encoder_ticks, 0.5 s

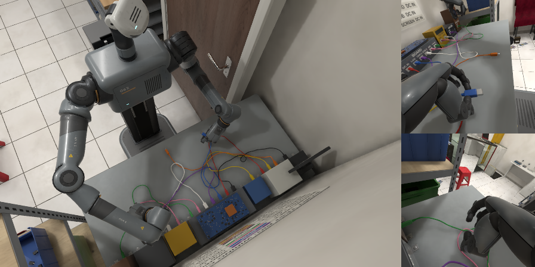R joints 73 52 -87 69 -94 104 12, 530 -281 126, 15 -20 -97, -91 -41 -6, 10, tips 17 28 107, 26 65 109, 6 44 75, -13 40 66. L joints -20 18 0 128 57 -92 -35, 333 206 47, -28 -18 -94, -59 81 2, 2, tips 16 -33 107, 25 -58 110, 6 -45 63, -14 -42 57. Torso joints 765. Base. Camera 674 -149 1342, -26 25 -93, 53 84 7
2876,2638,1058,2835,983,3234,2186,10,17,28,107,26,65,109,6,44,75,-13,40,66,1816,2257,2052,3504,2699,999,1649,2,16,-33,107,25,-58,110,6,-45,63,-14,-42,57,765,0,0,2048

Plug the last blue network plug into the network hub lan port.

2876,2638,1057,2835,982,3234,2187,10,17,28,108,25,65,108,6,44,75,-13,41,66,1790,2197,2151,3529,2579,1129,1896,0,22,-60,90,23,-33,88,6,-45,63,-13,-42,56,766,0,0,2048
